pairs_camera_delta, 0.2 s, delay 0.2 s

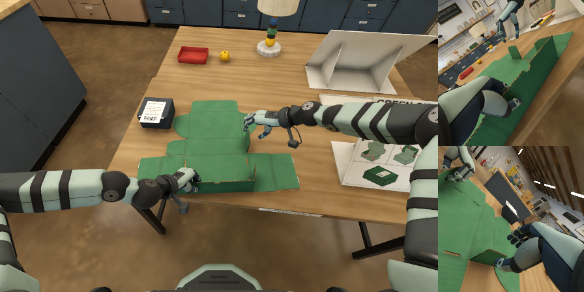R 119 -48 721, -28 46 85, -87 -49 -2, 44, tips 13 11 105, 17 68 106, 3 68 106, -11 68 102. L -73 132 667, 32 56 77, -34 82 -46, 0, tips 19 -37 102, 20 -47 104, 4 -41 104, -10 -38 100. Base. Head 0 54. Camera 664, 0 -58 -81

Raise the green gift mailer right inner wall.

R: position x=+68 y=+58 z=-25 rotation rx=-4.7 ry=-3.7 rz=+4.4 grip=+1 thumb thumb_x=+0 thumb_y=+0 thumb_z=+0 index index_x=+0 index_y=+0 index_z=+0 middle middle_x=+0 middle_y=+0 middle_z=+0 ring ring_x=+0 ring_y=+1 ring_z=+0 | L: position x=-1 y=-12 z=-20 rotation rx=-0.5 ry=-0.9 rz=+0.4 thumb thumb_x=-1 thumb_y=-28 thumb_z=-17 index index_x=-4 index_y=+17 index_z=-9 middle middle_x=+0 middle_y=+8 middle_z=-5 ring ring_x=+0 ring_y=+1 ring_z=-1 | base forward=+0 left=+0 turn_left=+0.0
